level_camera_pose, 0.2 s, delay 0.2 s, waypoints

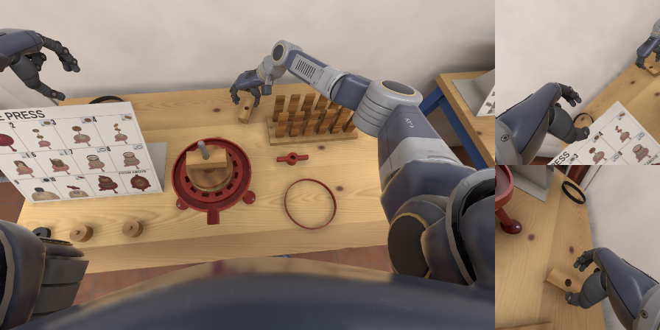R -4 618 540, 0 100 0, -95 0 30, 53, tips 15 13 124, 24 80 125, 6 81 125, -10 40 66, -21 40 59. L -376 328 344, 2 98 17, -12 17 -98, 52, tips 15 -13 124, 24 -80 126, 6 -80 125, -10 -40 66, -21 -39 60. Base. Head -5 65. Camera 682, 0 91 42, 100 0 0
R499654385500600500405500530053t500500500i500500500m500500500r500500500l500500500 L406582336502598517488517402052t500500500i500500500m500500500r500500500l500500500 B500500500 E500500

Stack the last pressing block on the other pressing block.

R499662385500600500405500530046t500505500i499498500m500498500r500500499 L406582336502598517488518402052r500500499
